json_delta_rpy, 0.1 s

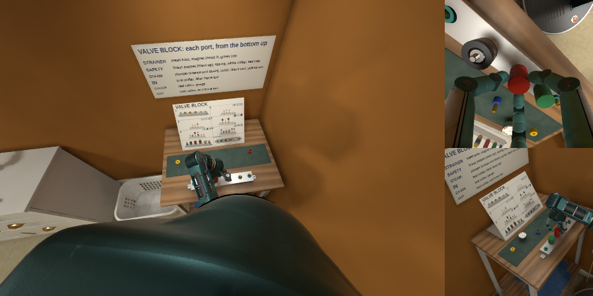R 368 165 88, 0 0 -100, -64 77 0, 34, tips 0 -26 152, 22 13 152, -21 12 152. Base. Head 20 57. Camera 97 24 844, 51 18 -84, 34 -94 0

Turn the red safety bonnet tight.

{"arm": {"position": {"x": 0.0, "y": -0.3, "z": -0.1}, "rotation": {"roll": 0.1, "pitch": 0.0, "yaw": 12.3}, "grip": 0.26}}
